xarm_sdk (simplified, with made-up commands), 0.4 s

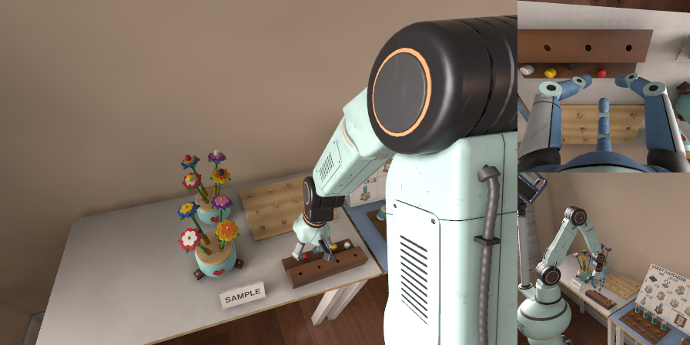R 338 -39 870, 0 1 -100, 47 88 1, 40, tips 0 -29 147, 24 14 146, -24 14 147. Base. Head -16 46. Camera 50 187 1533, 67 -19 -72, -28 -96 0
arm.set_servo_cartesian([337.7, -39.1, 870.4, 179.5, -0.4, 151.9])
arm.set_gripper_position(241)
arm.move_thumb(0.0, -28.6, 146.9)
arm.move_index(24.1, 13.7, 146.5)
arm.move_middle(-24.3, 14.4, 146.9)
base.move(0.0, 0.0, 0.0)
head.move(-16.2, 45.8)

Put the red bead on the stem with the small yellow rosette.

arm.set_servo_cartesian([336.6, -41.9, 859.6, 179.7, -0.2, 151.8])
arm.set_gripper_position(244)
arm.move_thumb(0.0, -28.2, 147.0)
arm.move_index(24.4, 13.6, 146.9)
arm.move_middle(-23.8, 13.7, 147.0)
base.move(0.1, 0.0, 0.0)
head.move(-16.1, 45.7)
